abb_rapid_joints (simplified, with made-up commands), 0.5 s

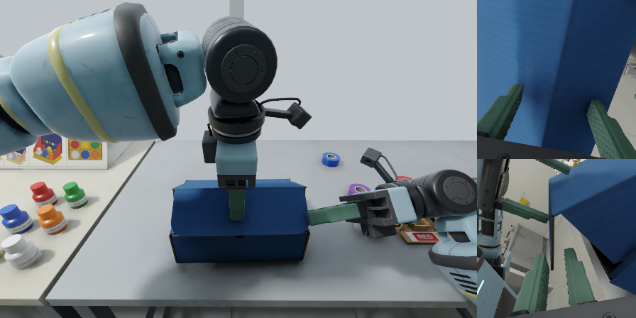R joints 72 37 -21 107 122 -73 -6, 484 -118 938, -11 99 -13, 70 -1 -71, 18. L joints 143 12 -86 89 100 -96 -12, 516 2 961, 14 0 -99, -99 0 -14, 70. Torso joints 276. Base. Head 0 32. Camera 242 0 1198, 85 0 -53, 0 -100 0
T_ROB_R: MoveAbsJ [71.7,37.2,-20.8,106.6,122.1,-73.3,-6.1], v10, fine, tool0;
T_ROB_R: g_MoveTo 18.3;
T_ROB_L: MoveAbsJ [143.0,12.4,-85.7,89.4,99.6,-96.3,-12.1], v10, fine, tool0;
T_ROB_L: g_MoveTo 69.9;
Set_torso [275.9];
Set_base [0.0,0.0,0.0];
Set_head [0.1,32.1];

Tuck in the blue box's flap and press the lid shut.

T_ROB_R: MoveAbsJ [91.6,39.1,-31.2,89.4,114.7,-85.4,9.5], v200, fine, tool0;
T_ROB_R: g_MoveTo 7.3;
T_ROB_L: MoveAbsJ [142.9,12.5,-85.8,89.4,99.5,-96.2,-12.2], v10, fine, tool0;
T_ROB_L: g_MoveTo 69.8;
Set_base [0.2,-0.1,0.0];
